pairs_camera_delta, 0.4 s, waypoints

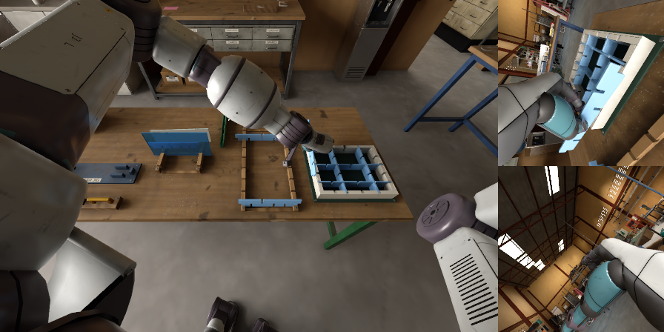R 645 -145 -78, 89 -43 12, 37 55 -75, 119, tips 21 -14 152, 30 130 154, 6 130 155. L 252 -81 744, 7 -5 100, -99 -11 6, 1, tips 22 -49 152, 33 -70 154, 9 -71 154. Base. Head 24 55. Camera 1427, 0 -57 -82

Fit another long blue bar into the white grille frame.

R: position x=+1 y=+0 z=+0 | L: position x=+32 y=-1 z=+0 rotation rx=-0.4 ry=+10.5 rz=+14.5 grip=-1 thumb thumb_x=+0 thumb_y=-12 thumb_z=-5 index index_x=-1 index_y=+7 index_z=-3 middle middle_x=+0 middle_y=+6 middle_z=-3 | base forward=+0 left=+0 turn_left=+0.0
